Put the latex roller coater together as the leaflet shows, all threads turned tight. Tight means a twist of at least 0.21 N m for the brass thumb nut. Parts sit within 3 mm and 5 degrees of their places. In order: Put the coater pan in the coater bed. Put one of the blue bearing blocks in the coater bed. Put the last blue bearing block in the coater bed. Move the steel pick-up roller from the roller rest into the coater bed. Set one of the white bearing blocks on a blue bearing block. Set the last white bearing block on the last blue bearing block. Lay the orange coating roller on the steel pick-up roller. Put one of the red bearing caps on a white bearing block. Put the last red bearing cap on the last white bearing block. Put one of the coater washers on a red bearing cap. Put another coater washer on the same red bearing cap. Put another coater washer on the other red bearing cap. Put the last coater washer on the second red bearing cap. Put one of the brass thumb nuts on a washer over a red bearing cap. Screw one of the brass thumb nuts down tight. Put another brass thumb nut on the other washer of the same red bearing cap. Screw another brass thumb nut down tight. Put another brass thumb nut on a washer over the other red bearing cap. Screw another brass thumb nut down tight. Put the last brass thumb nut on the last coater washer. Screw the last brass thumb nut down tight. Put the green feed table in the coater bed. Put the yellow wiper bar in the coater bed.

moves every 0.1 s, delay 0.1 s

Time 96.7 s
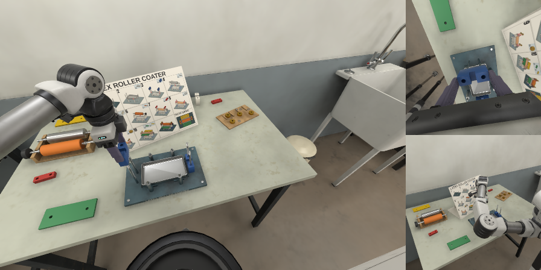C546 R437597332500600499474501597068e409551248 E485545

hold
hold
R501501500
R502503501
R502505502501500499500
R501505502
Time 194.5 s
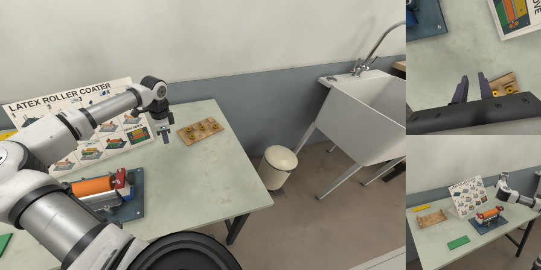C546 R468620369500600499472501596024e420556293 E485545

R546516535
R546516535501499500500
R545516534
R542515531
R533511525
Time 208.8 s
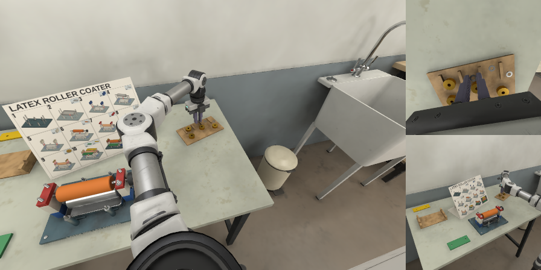C545 R493631408500600500584500554015e453570328 E485545

R468483455499501500500
R468484454
R468484453499501499500
R468484454499501499500
R467484454
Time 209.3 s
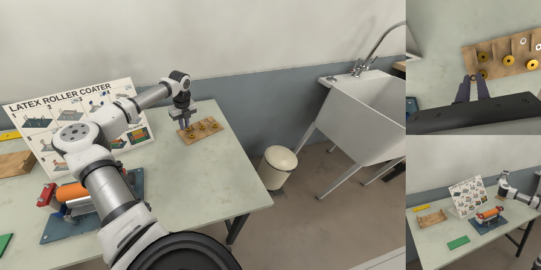C546 R477623385500600500585500552015e430564308 E485545

R468485454499501500500
R468485453e470495454
R468484454
R467484454499501500500
R467484454
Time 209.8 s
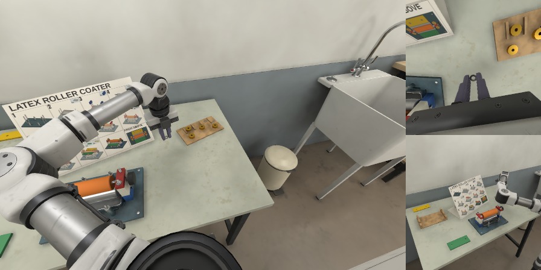C546 R461615362500600500586500551015e415560285 E485545

R467484453
R468484454
R468484454499501500500
R468485454
R468485455
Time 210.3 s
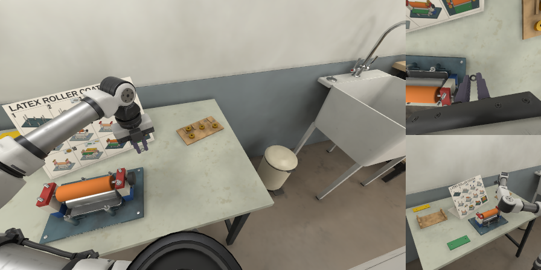C546 R445607339500600499586500550015e408558257 E485545

R470486458
R476489467500501500500
R483493476
R492499487
R497504496
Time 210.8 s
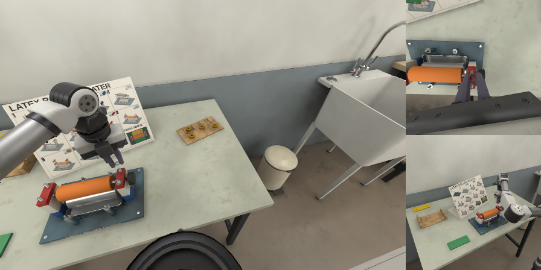C545 R434602323500600500587500549015e408558239 E485545

R500507500
R500507501
R500505500
R500504500
hold
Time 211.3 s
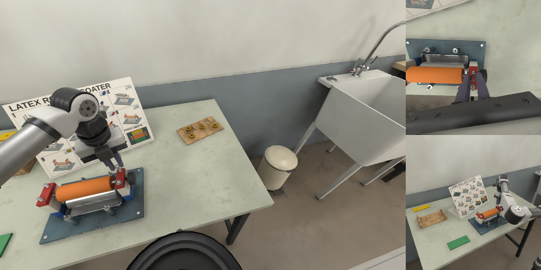C546 R434605323500600499587500549015e408560239 E485545

hold
hold
R499501500
R499503501
R499505501
R500506500
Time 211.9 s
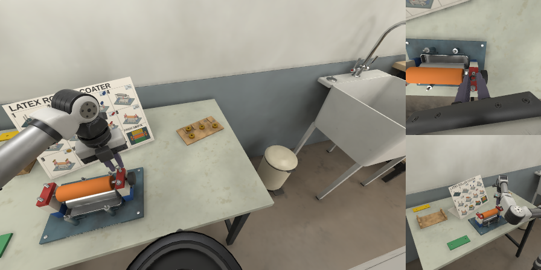C546 R434607324500600499587500549015e408560239 E485545

R500506500
R500506500
R500506500
R500507500499500500500
R500506500
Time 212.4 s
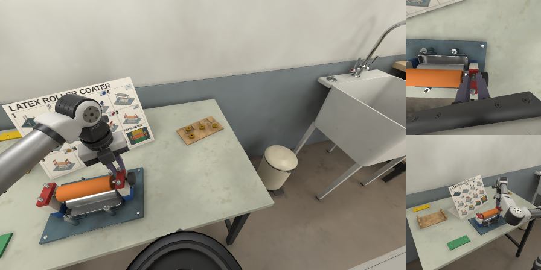C546 R434610324500600499587500549015e407562239 E485545

R500506500
R500505500
hold
R500501500
hold
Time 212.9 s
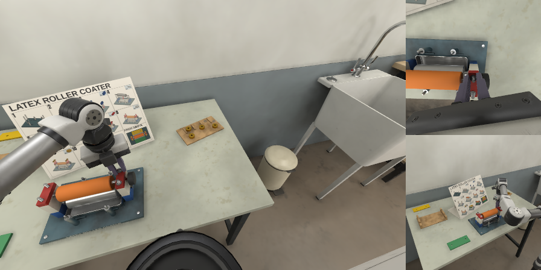C546 R434612324500600499587500549015e407563239 E485545

hold
R500500500500500500510
R500500500500500500507
hold
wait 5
R500490500
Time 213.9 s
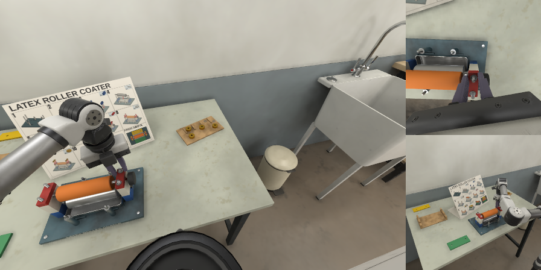C546 R434612324500600499587500549022e407563239 E485545

R501481501
R505477507
R511481515500498500503
R521491528500489500500
R529503538500478500500
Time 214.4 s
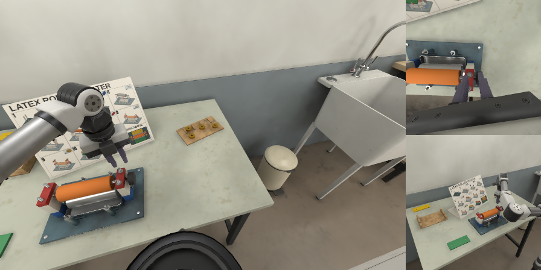C545 R438603329500600499584501554022e408557247 E485545

R533511544500474500500
R533512545501476500500
R533513544501478500500
R533513544501479500500
R533514544501479500500
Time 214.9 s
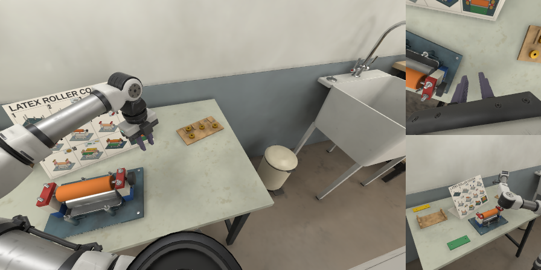C546 R455609352500600499555501584025e412554273 E485545

R532514544501478500500
R532513544501478499500
R533513544501479499500
R533514544500479500500
R532514543500479500500
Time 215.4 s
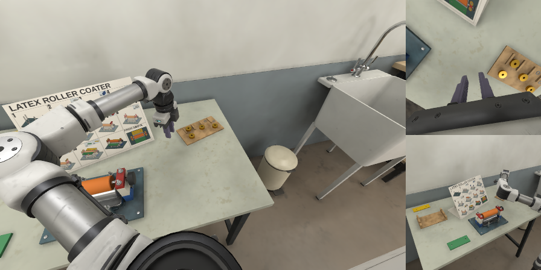C546 R470615372501600499524500597025e420555293 E485545

R532513543501479500500
R532513543501479500500
R533514544501478500500
R533514544501478500500
R532514544501479500500
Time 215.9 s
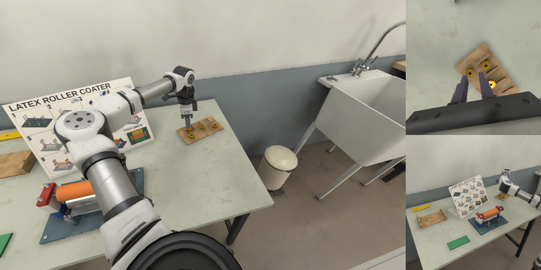C546 R488623396500600499482501598025e442560319 E485545

R531513543500479500500
R530514542500480500500
R529513539501481500500
R523510531501485501500
R515507522501489501500
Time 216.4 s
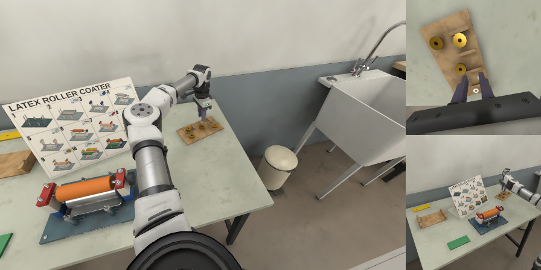C546 R503629416500600499451501587025e467566333 E485545

R507503512501494500500
hold
hold
hold
R500511500
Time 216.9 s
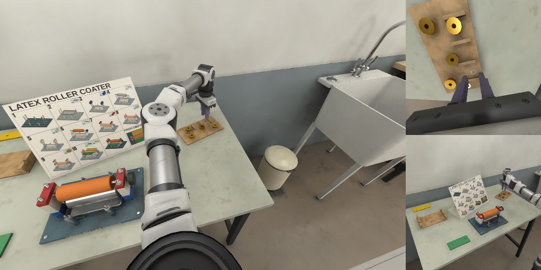C546 R505630419500600500446500584025e472567335 E485545

R500521500
R500525500
R500518501
R500510500
hold
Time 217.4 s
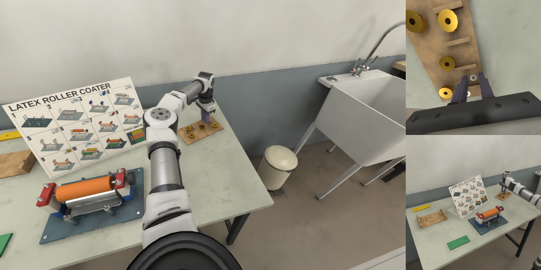C546 R505639419500600500446500584025e472572335 E485545

R500502500500500500485
hold
hold
hold
hold
hold
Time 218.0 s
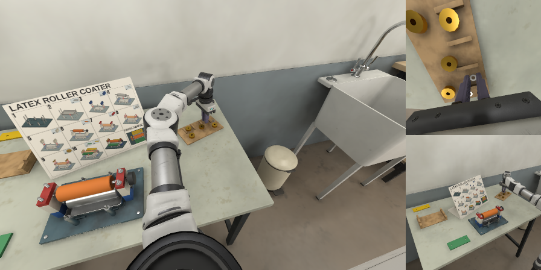C545 R505639419500600500446500584014e472572335 E485545

R497486498500500500495
R493472493
R480467481
R468475468
R460483461
R460487460
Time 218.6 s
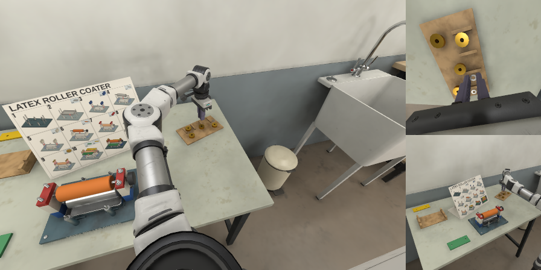C546 R496627410500600501446499584014e454563327 E485545

R459489459499501500500
R459490459
R458491458
R459491458
R458491458
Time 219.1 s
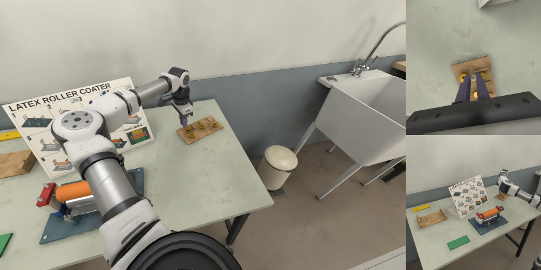C546 R475622389500600501447499585014e431557308 E485545

R458490459
R458490459499501500500
R459491459
R459491459
R459490459
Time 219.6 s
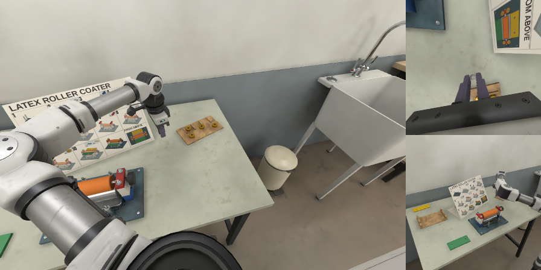C546 R454617368500600500448500585014e416552284 E485545

R459490458
R459491459499501500500
R459491459
R459491459
R459490458
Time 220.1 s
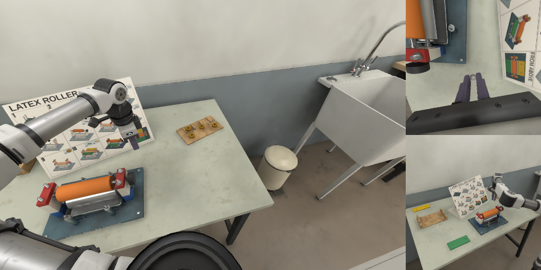C546 R434612348500600500449500586014e410550258 E485545

R459491459
R459491459
R459491459500501500500
R459490458
R459490459
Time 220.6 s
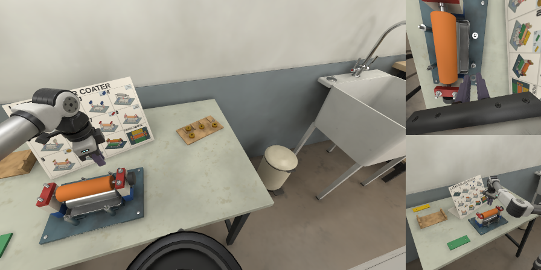C546 R415608329500600500449500586014e410550239 E485545

R459491459499500500500
R459491459
R461492461
R464492463499501501500
R472494472
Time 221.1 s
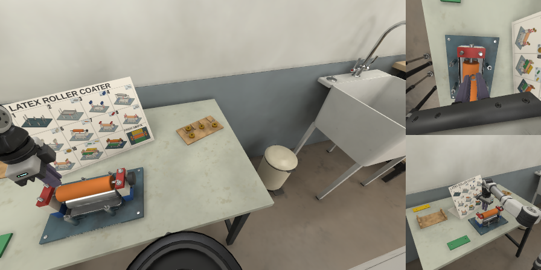C545 R393603306500600500450501586014e414551219 E485545

R481496480
R490501490500500500500
R496506497
R500508500
R501507501
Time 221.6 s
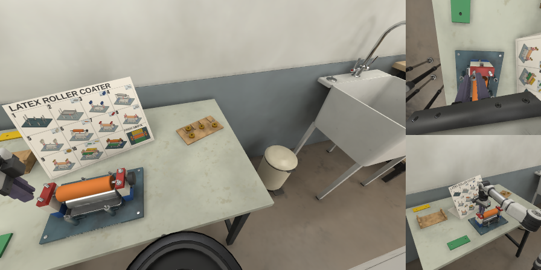C546 R386603299500600499451501587014e415552215 E485545

R500504500
R500503500
R500502500
hold
hold
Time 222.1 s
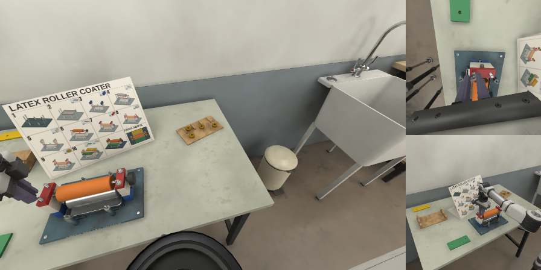C546 R386605299500600499451501587014e415553215 E485545

hold
R501502501500500499500
R502504502
R502506502500500499500
R501506501
R500506500
R500506500
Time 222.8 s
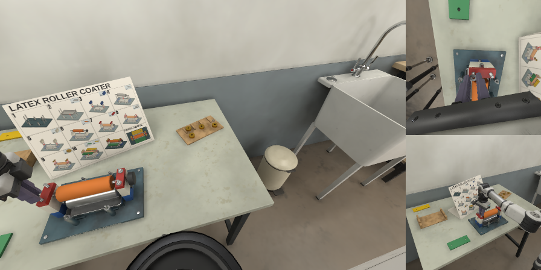C546 R386607300501600499451501587014e415554216 E485545

R500506500
R500506500
R500506500
R500507500
R500506500
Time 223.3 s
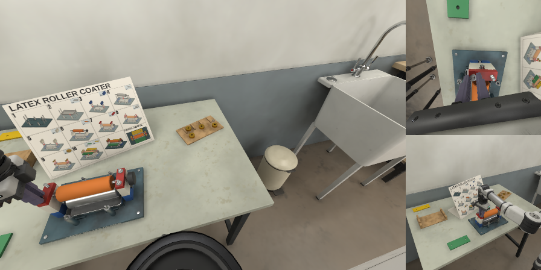C546 R386610300501600499451501587014e414556215 E485545

R500504500
hold
hold
hold
R500500500500500499510
R500500500500500499508
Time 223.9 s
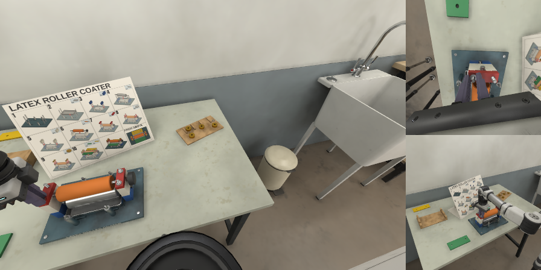C546 R386612300501600499451501587014e414556215 E485545

hold
hold
hold
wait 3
R500491500
R501482501
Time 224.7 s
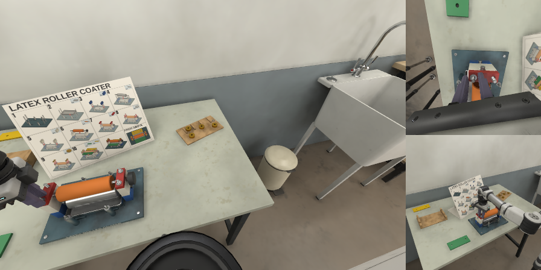C546 R386611300502600499451502587022e414556215 E485545

R507476507
R516479515501500500503
R529489527
R539500535500499500500
R544506540
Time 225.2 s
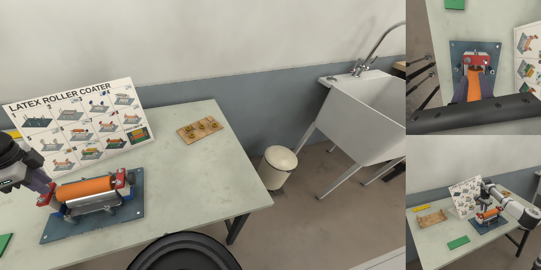C545 R397603310502600500450501587025e413551222 E485545

R544509541
R544510541
R544510540
R544509540
R544510540501499500500
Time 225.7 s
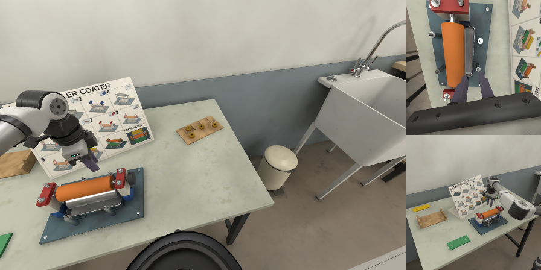C546 R417608328501600499450501586025e410550236 E485545

R543510541
R543510540
R544509540500500500500
R544510540
R544510541
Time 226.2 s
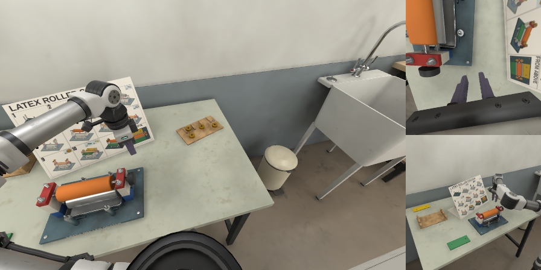C546 R441613350501600499449501586025e411550266 E485545

R544510540501499500500
R544509540
R544510540
R543510540500500500500
R544510540
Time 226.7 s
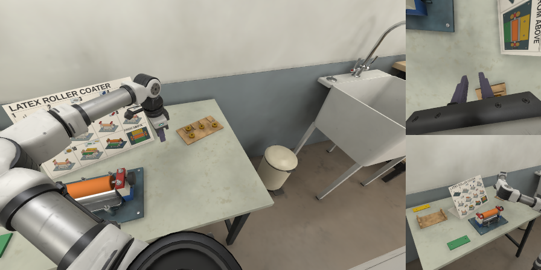C546 R463618370501600500448501585025e420552292 E485545

R544510539
R544510539501499500500
R543510540
R543509540
R543510540
